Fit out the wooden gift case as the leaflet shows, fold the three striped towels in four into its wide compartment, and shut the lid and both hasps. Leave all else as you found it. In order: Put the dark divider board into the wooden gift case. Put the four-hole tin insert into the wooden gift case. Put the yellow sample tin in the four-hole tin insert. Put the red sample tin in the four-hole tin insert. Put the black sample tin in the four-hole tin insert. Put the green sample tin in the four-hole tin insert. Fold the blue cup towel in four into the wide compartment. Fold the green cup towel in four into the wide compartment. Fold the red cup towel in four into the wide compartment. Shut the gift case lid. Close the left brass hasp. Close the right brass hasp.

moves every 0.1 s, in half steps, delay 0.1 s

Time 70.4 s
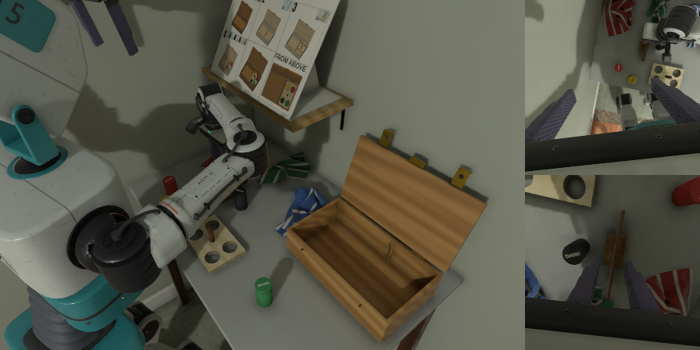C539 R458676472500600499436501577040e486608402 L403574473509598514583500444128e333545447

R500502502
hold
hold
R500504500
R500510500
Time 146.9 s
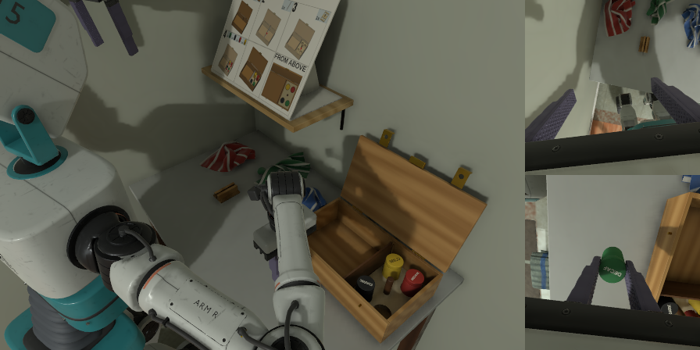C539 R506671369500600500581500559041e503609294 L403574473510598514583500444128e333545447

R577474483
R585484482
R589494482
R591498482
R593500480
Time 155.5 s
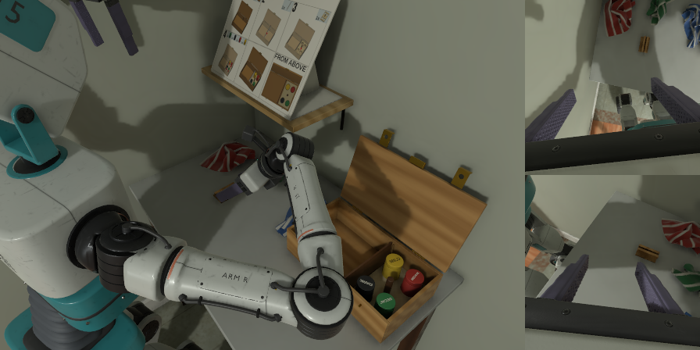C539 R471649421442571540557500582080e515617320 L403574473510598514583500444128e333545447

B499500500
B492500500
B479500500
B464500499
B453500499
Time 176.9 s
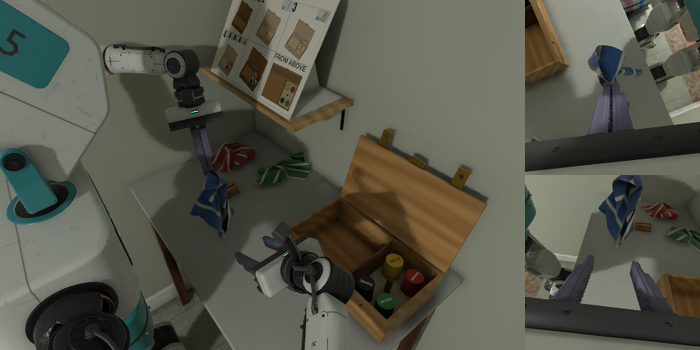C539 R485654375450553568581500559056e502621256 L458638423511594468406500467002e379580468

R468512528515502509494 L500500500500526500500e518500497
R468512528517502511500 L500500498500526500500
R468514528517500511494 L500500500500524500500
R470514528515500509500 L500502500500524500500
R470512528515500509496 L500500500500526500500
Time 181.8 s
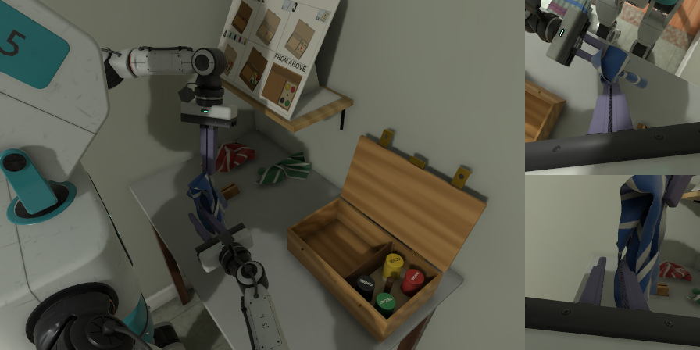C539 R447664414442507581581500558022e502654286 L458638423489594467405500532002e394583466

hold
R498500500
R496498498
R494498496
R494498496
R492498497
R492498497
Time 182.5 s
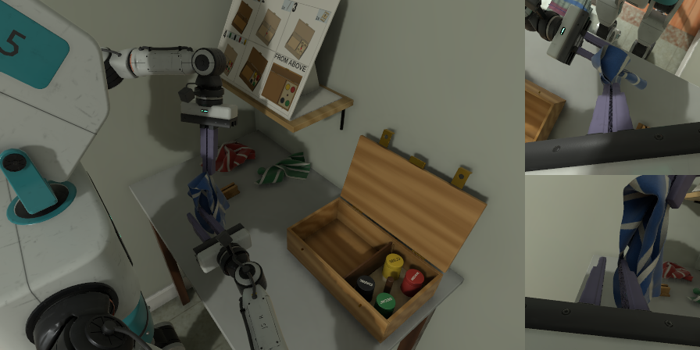C539 R446663413442507581581500558022e502654285 L458638423489594467405500532002e394583466

R494498496
hold
hold
hold
R498500500
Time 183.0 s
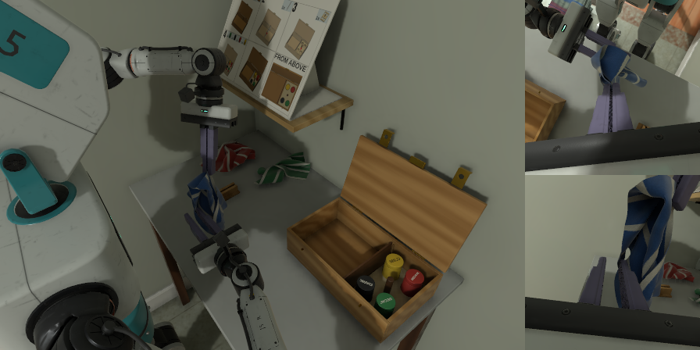C539 R445663412442507581581500558022e503654285 L458638423489594467405500532002e394583466

hold
hold
hold
hold
R500500502498498500494
R500500504
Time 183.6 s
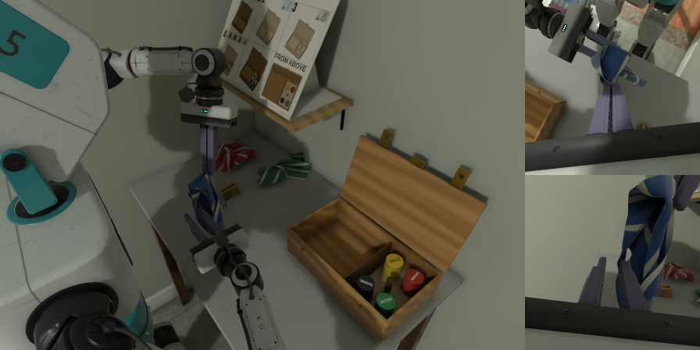C539 R444663412442507581581500558022e503654285 L458638423489594467405500532002e394583466

R500500506500500500500
R500500506500500500497
R501500508
R499500508
R498500506
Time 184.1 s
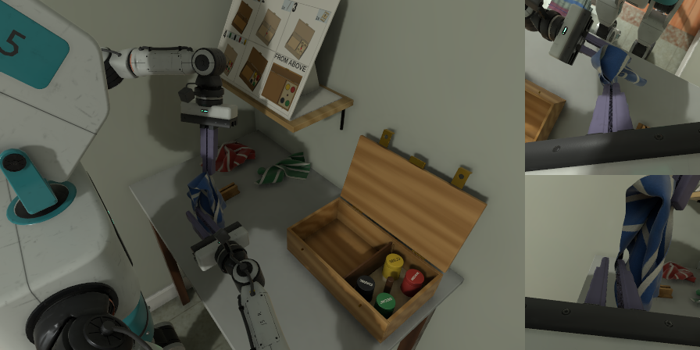C539 R444663414441507581581500559013e503653287 L458638423489594467405500532002e394583466

R500500504
hold
hold
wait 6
R498500502
R496500504
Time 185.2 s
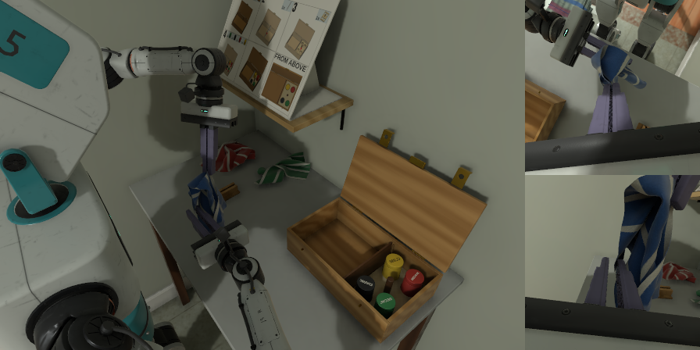C539 R444663415441507581581500559013e503653288 L458638423489594467405500532002e394583466

R496500506
R497500508
R497500508
R496500504
hold
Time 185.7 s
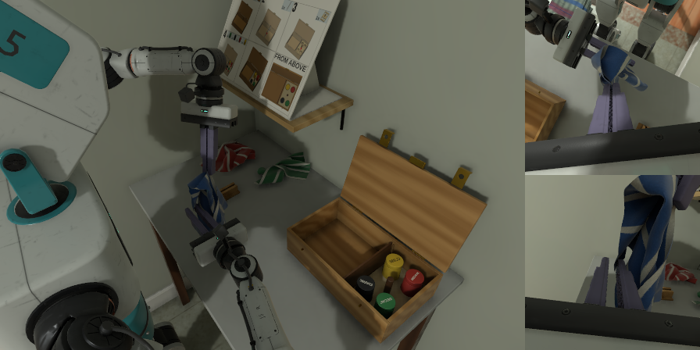C539 R443663417441507581581500559013e504654290 L458638423489594467405500532002e394583466

hold
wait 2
R500500502
R500500502502502500486
hold
R500500498500500500500
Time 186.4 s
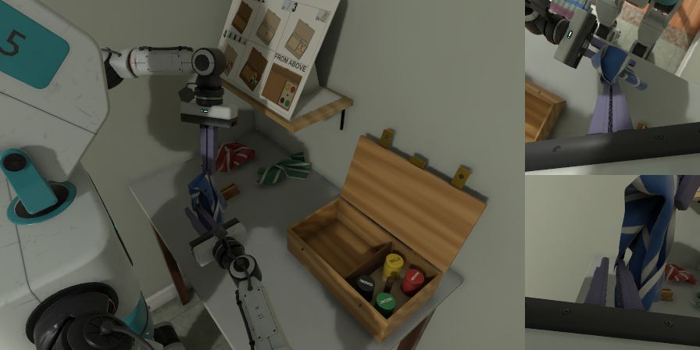C539 R443663417442507581581500558013e504654290 L458638423489594467405500532002e394583466

hold
R500500500
hold
hold
hold
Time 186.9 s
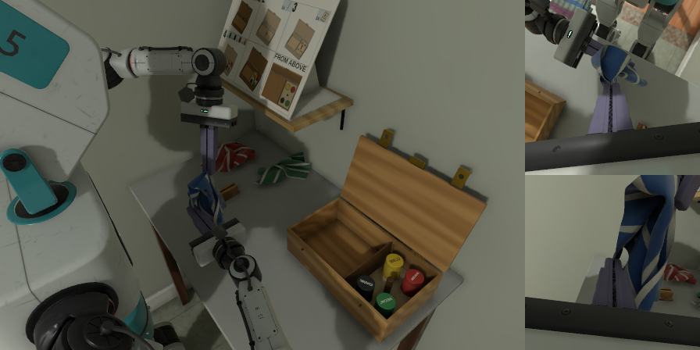C539 R443663417442507581581500559002e503654290 L458638423489594467405500532002e394583466

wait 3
R504498498498500498500 L500500500500498500500
R508496493496500498500 L500500500500494500500
R515492487494500496500 L498500500500488500500e488490501
R521490481489500493500 L498500500500484500500
R524486476487500491500 L496498500500480500500
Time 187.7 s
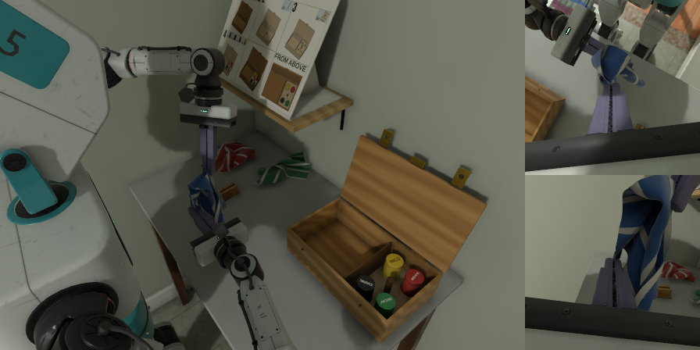C539 R445662416442510581581500558002e506650289 L458638423491594467404500528002e393582466

R528486474485500491500 L496500502500476500500
R530484472485500489500 L498500502500476500500
R530484472485498489500 L498500500500476500500
R532484472485498491500e513426483 L496500500500476500500
R530484474485500489500e509428483 L496500500500474500500
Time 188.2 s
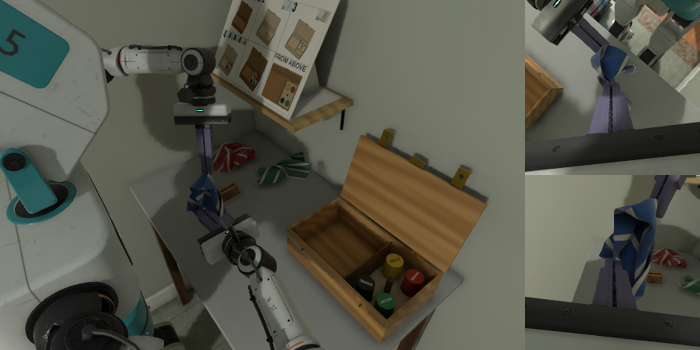C539 R453658408444526578581500558002e513630284 L457638423498594466400500506002e387582467

R529480478485500489500e505434486 L496500500500474500500
R527478482483500489500e503438490 L496498500500476500500
R523476486483500489500e502444500 L496500500500476500500
R523476490483500489500e500446504 L498500500500476500500
R524474492485500489500e498446506 L498500502500474500500
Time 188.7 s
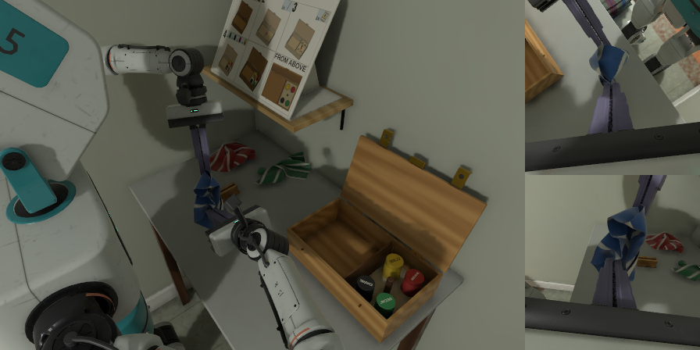C539 R461652403447543573581500558002e514612281 L456638423506594466402500482002e381581468

R522472495485498489500 L498500502500474502500
R522472495485498489500 L496500500500476500500
R522472493483500489500 L496500500500476500500
R520472493483500489500 L496500500498476500500e480492499
R522472495485500489500 L498500500500476500500
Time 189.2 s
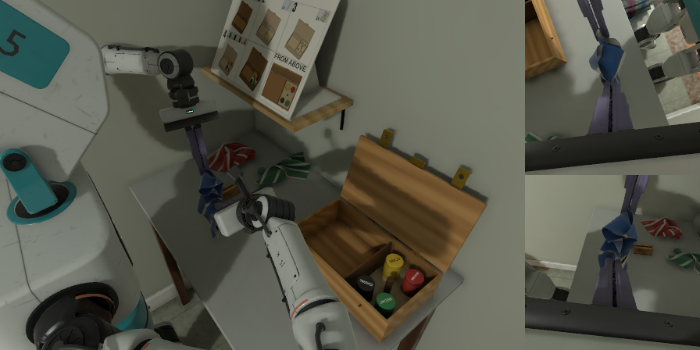C539 R467645401452559566581500559002e514599283 L456638423514594469409500459002e375581469

R520476495487500491500 L498500500500478500500
R518480495489500493500 L498500500500482500500
R512484497492500495500 L498498500500486500500
R508490497494500496500 L498500500500492500500
L500500502500496500500
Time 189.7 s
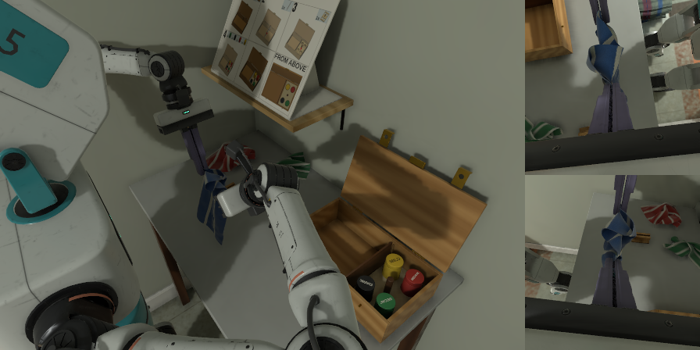C539 R472638399458569558581500559002e512591286 L455638423520594472418500443002e371579468

hold
R500500500
hold
hold
hold
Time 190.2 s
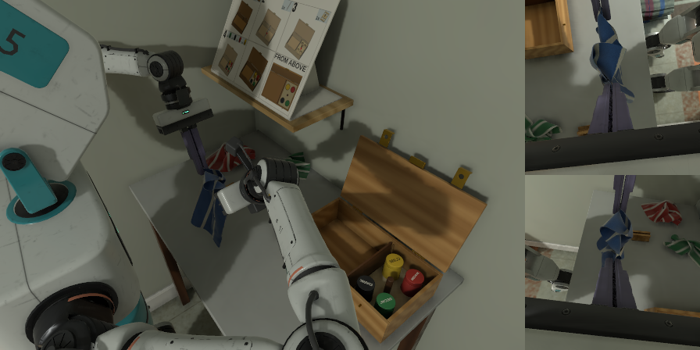C539 R472638399458571557581500559002e512590286 L455638423520594472419500441002e371579468

hold
hold
hold
hold
hold
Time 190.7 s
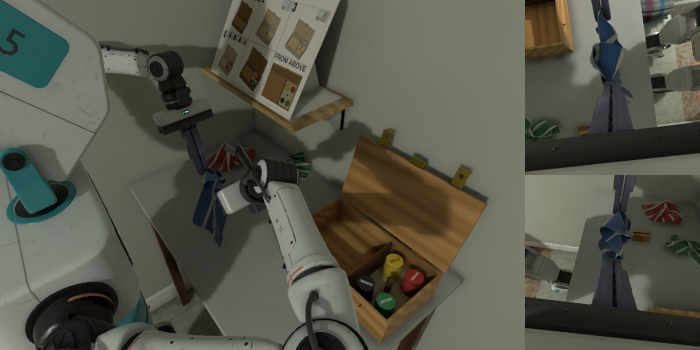C539 R472638399458570557581500559002e512590286 L455638424520594472419500441002e371579468

hold
hold
hold
hold
L498500502500500500509
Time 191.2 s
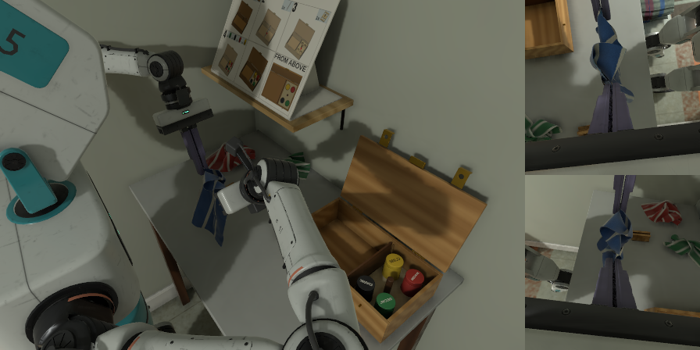C539 R472638399458570557581500559002e512590286 L455638423520594472419500441002e371579468

L494500506
L493500511
L491500513
L491500513
L489500513
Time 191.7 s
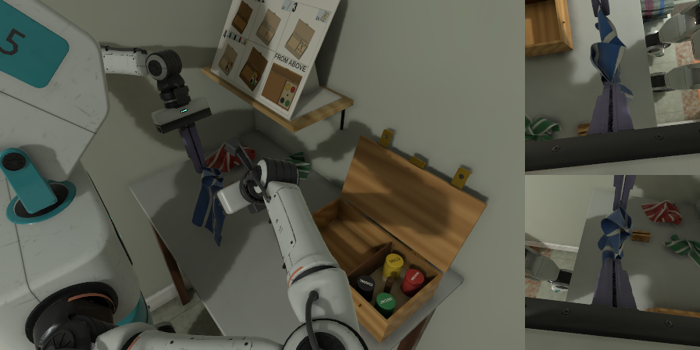C539 R472638399458570557581500559002e512590286 L454638425520594472419500441003e369580469

L489500515
L491500515
L493500513
L495500508
L496500504
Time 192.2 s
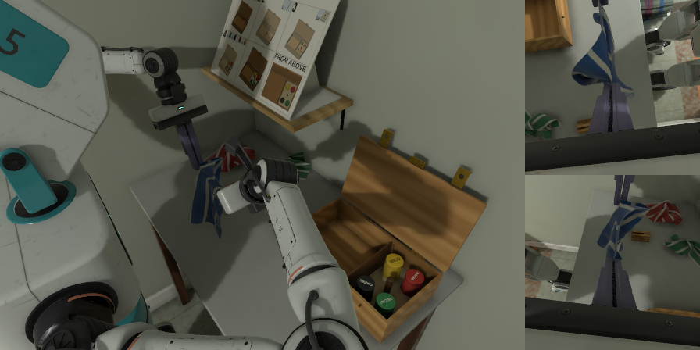C539 R472638399458570557581500559002e512590286 L451638429520594472419500441003e366582470

hold
hold
hold
hold
hold
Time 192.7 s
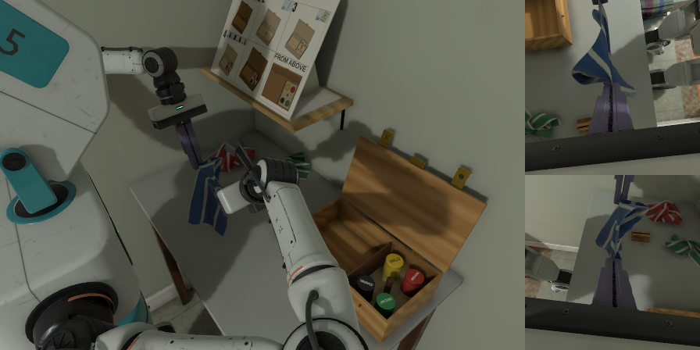C539 R472638399458570557581500559002e512590286 L451638429520594472419500441003e365582470

hold
hold
hold
hold
hold
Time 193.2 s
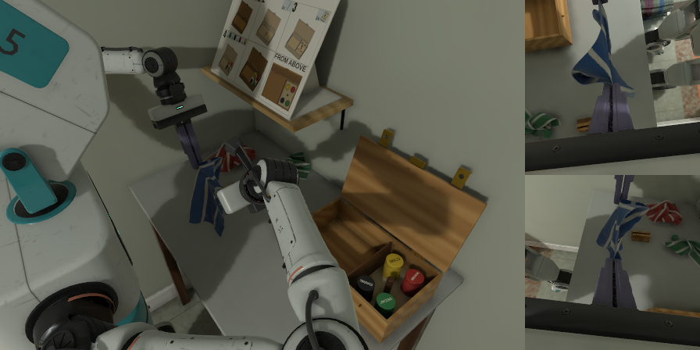C539 R472638399458570557581500559002e512590286 L451638429520594472419500441003e365582470

hold
hold
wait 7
L498500502500500502509
L496500504
L494502506
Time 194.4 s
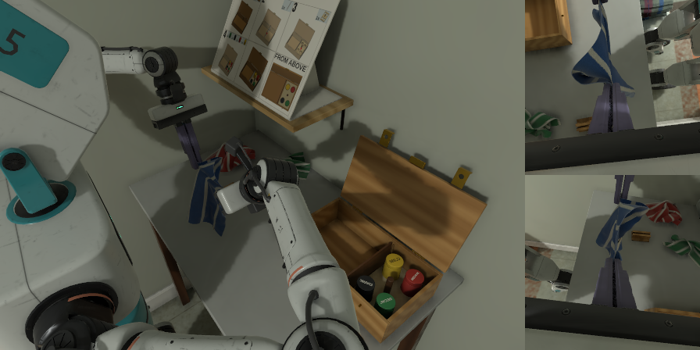C539 R472638399458570557581500559002e512590286 L450638430520594472419500441003e365582470

L495502508
L495500508
L493500511
hold
L496502506
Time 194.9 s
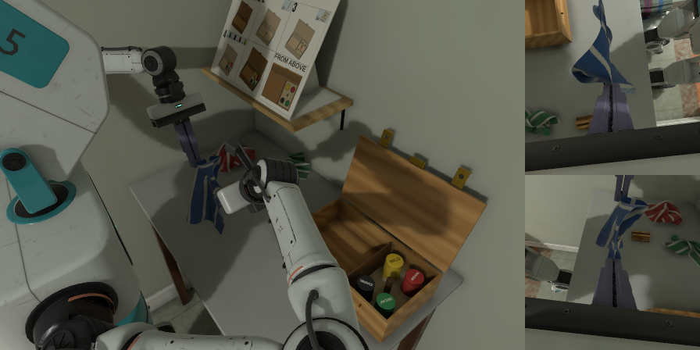C539 R472638399458570557581500559002e512590286 L449638431520594472419500441003e364583470

hold
hold
hold
hold
hold
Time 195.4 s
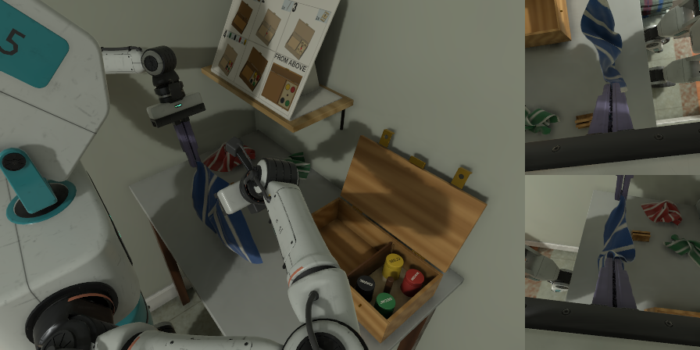C539 R472638399458570557581500559002e512590286 L449638432519594472419499441002e364584470

hold
hold
hold
hold
hold
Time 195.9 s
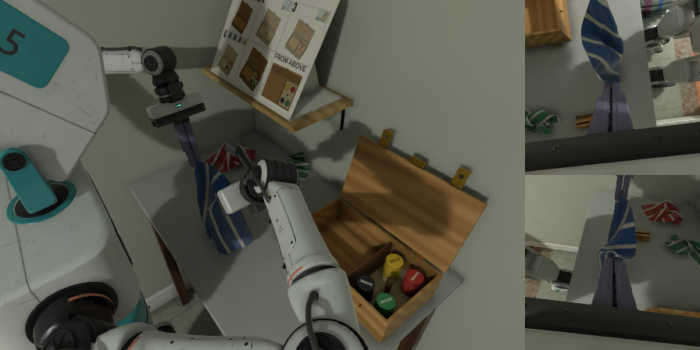C539 R472638399458570557581500559002e512590286 L449638432520594472419500441002e364584470

hold
hold
hold
hold
hold
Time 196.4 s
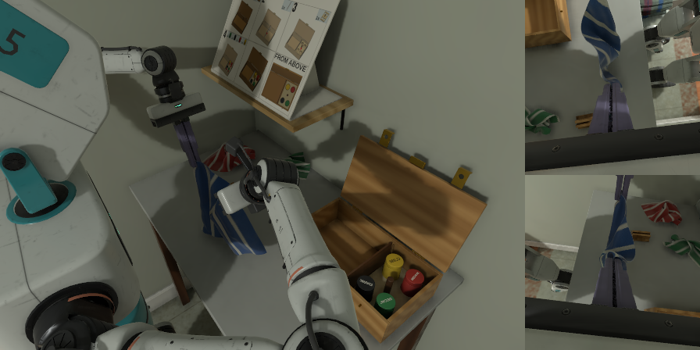C539 R472638399458570557581500559002e512590286 L449638432519594472419499441002e364584470

hold
hold
hold
hold
hold
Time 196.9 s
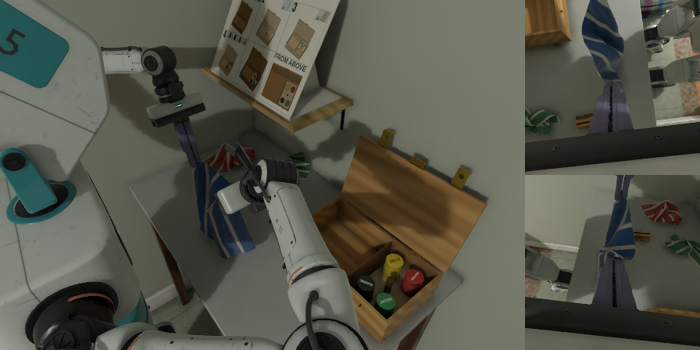C539 R472638399458570557581500559002e512590286 L449638432519594472419499441002e364584470

hold
hold
hold
hold
hold
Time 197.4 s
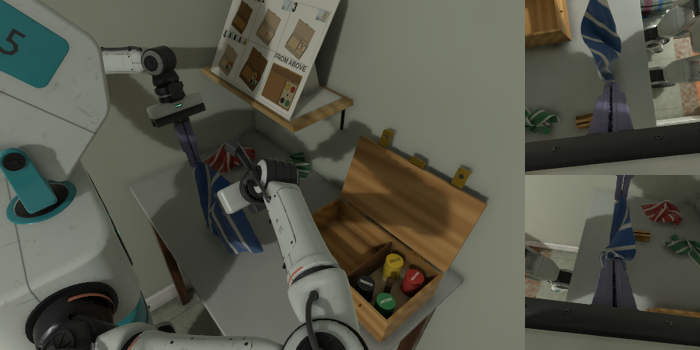C539 R472638399458570557581500559002e512590286 L449638432519594472419499441002e364584470

hold
hold
hold
hold
hold
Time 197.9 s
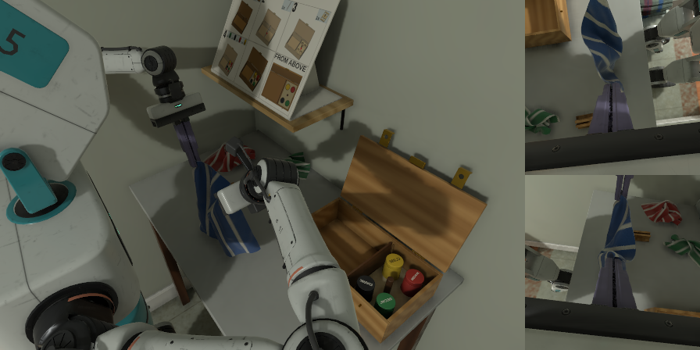C539 R472638399458570557581500559002e512590286 L449638432519594472419499441002e364584470

hold
hold
hold
hold
hold
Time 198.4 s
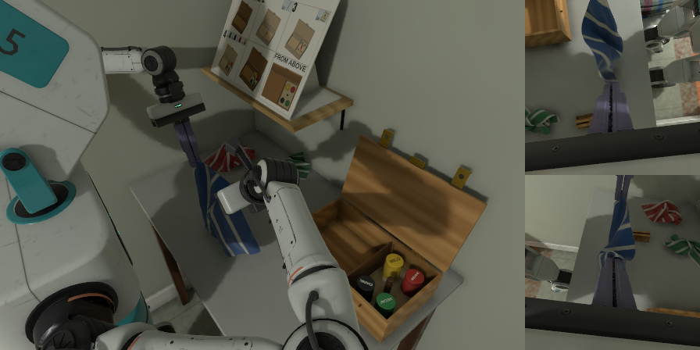C539 R472638399458570557581500559002e512590286 L449638432519594472419499441002e364584470

hold
hold
hold
hold
hold
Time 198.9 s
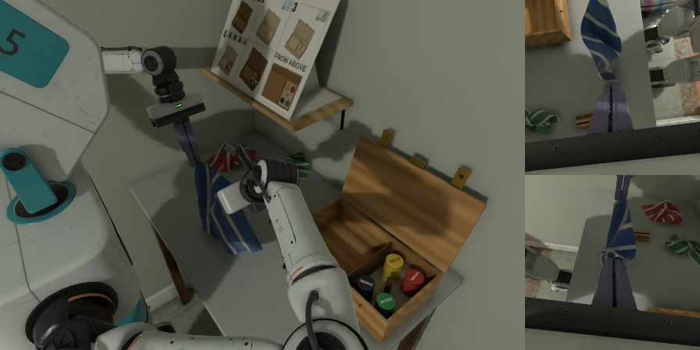C539 R472638399458570557581500559002e512590286 L449638432519594472419499441002e364584470

hold
hold
hold
hold
hold
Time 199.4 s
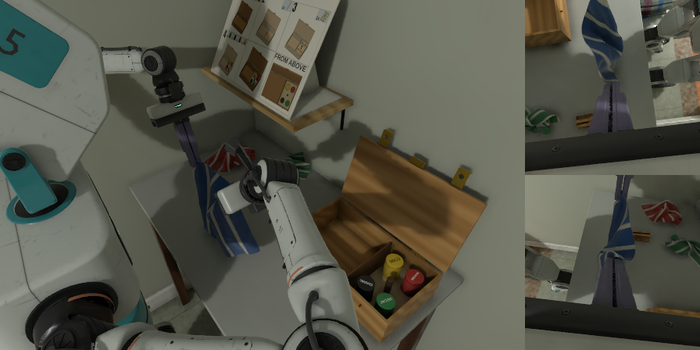C539 R472638399458570557581500559002e512590286 L449638432519594472419499441002e364584470

hold
hold
hold
R502498496498500498500 L500498498500500500490
R503498490494500494500 L499498492502500500500e500490496
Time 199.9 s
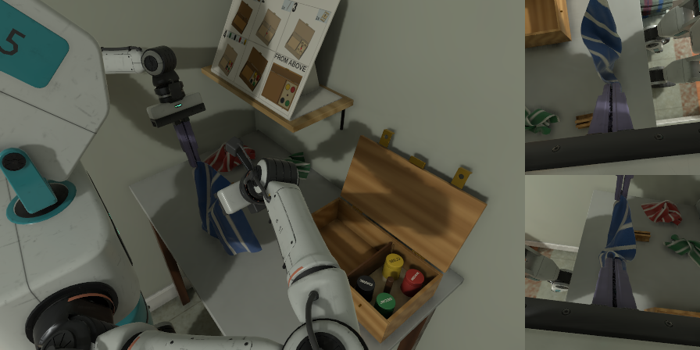C539 R472638399458571557581500559002e512590286 L449638432519594472419499441002e364584470

R507498480489500493500 L499496486e504486494
R508496471485500491500 L501494482504500502500
R510494465483500487500 L501492478504500504500
R511494461481500485500 L502490476504500504500
R511494459479500485500 L502490474504500504500
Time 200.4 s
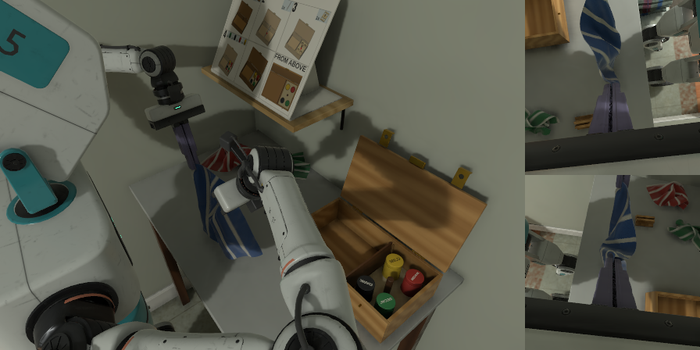C539 R475637392466581548581500558002e510585285 L449636427518595475419500441002e366580469

R513492457477500485500 L502492472504500502500
R513492457477500485500 L502492472504500502500
R511492459479500485500e484466503 L502492474504500504500
R513492457479498485500 L500492474504500504500
R513492457479498485500 L502490474504500502500
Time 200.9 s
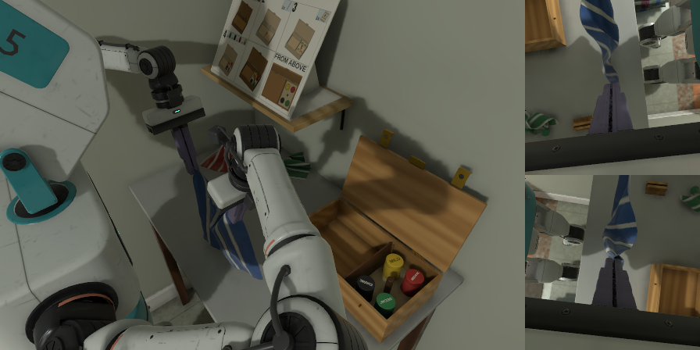C539 R478635380478593531581500558002e507577285 L450634420515597480419500441002e372575466

R513492457479500485500 L502490472504500502500
R513492457477500485500 L502492472504500504500e519474483
R513490457477500485500 L502492474504500504500
R513490459479500485500 L502492474502500504500
R512492463481500487500 L500492476502500502500
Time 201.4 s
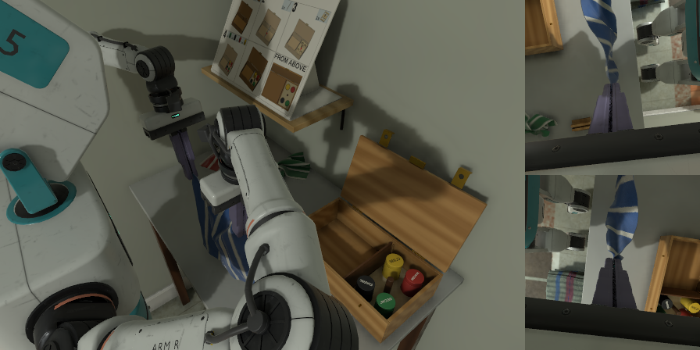C539 R482632368492599511581500559002e503570287 L450632412512598484419500441002e377569462

R510492469483500489500 L501494480504500502500
R507494478489500491500 L501496486
R505496486494500494500 L501496492
R501498492496500498500
R500500498e494492500
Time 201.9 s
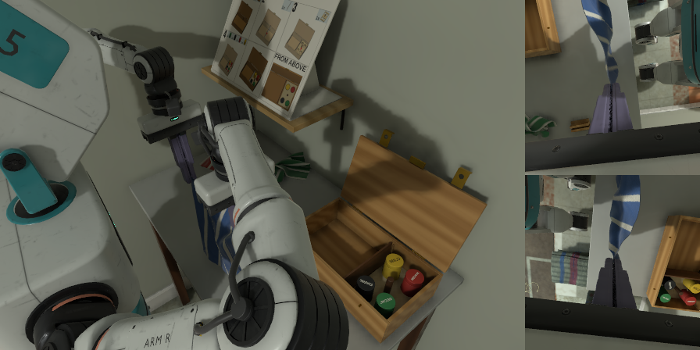C539 R485630362500600500581500559002e501567288 L451630408511598486419500442002e381566459

Re496494500 L500500500
hold
hold
hold
hold
